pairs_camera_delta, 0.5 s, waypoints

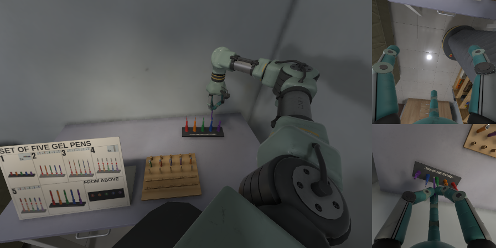R 139 -88 755, -1 74 67, -98 -13 12, 0, tips 0 -7 146, 8 5 147, -6 4 146. L -427 245 173, -1 74 67, 71 -47 52, 142, tips 0 82 147, 71 -41 147, -71 -41 147. Base. Head -45 42. Camera 668, 0 -74 -67

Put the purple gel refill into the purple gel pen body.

R: position x=+66 y=-9 z=+54 rotation rx=+0.1 ry=+14.7 rz=+12.7 thumb thumb_x=+0 thumb_y=+10 thumb_z=-5 index index_x=-13 index_y=-8 index_z=-9 middle middle_x=+14 middle_y=-6 middle_z=-8 | L: position x=+0 y=+0 z=+0 | base forward=+0 left=+0 turn_left=+0.0
